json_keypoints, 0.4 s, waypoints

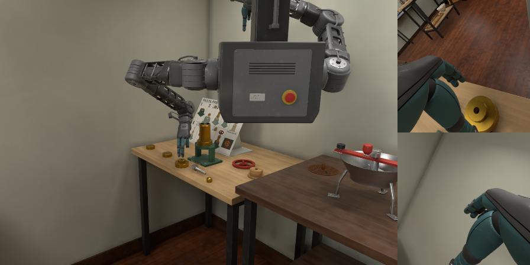R 517 14 694, 52 1 -85, 84 -19 51, 96, tips 15 -12 123, 21 106 124, 4 106 125, -13 107 122. L 379 325 79, 1 0 -100, 100 -1 1, 93, tips 15 7 124, 24 -101 125, 6 -101 126, -10 -40 66. Base. Camera -1128 220 564, 97 1 -25, 1 -100 0
{"right": {"points": [454.8, 13.3, 796.3, 468.5, 25.2, 664.3, 565.9, 3.3, 723.3], "thumb": [15.0, -12.1, 123.1], "index": [21.1, 105.7, 124.2], "middle": [4.0, 106.3, 125.3], "ring": [-12.5, 106.7, 121.6]}, "left": {"points": [378.6, 325.6, 199.5, 435.9, 325.0, 79.8, 322.8, 325.9, 79.1], "thumb": [14.9, 7.2, 124.2], "index": [24.0, -100.9, 125.3], "middle": [6.1, -101.0, 125.6], "ring": [-9.9, -40.2, 65.9]}, "base": [0.0, 0.0, 0.000]}

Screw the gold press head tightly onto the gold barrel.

{"right": {"points": [454.8, 13.5, 796.4, 468.5, 25.4, 664.3, 565.9, 3.5, 723.4], "thumb": [14.9, -12.0, 123.1], "index": [21.1, 105.6, 124.3], "ring": [-12.6, 106.7, 121.6]}, "left": {"points": [378.0, 325.4, 181.5, 431.4, 324.7, 61.8, 325.8, 325.6, 61.3], "thumb": [14.9, 3.2, 124.3], "index": [24.0, -95.9, 125.3], "middle": [6.1, -97.0, 125.6], "ring": [-9.9, -40.4, 65.8]}, "base": [0.1, 0.0, 0.000]}
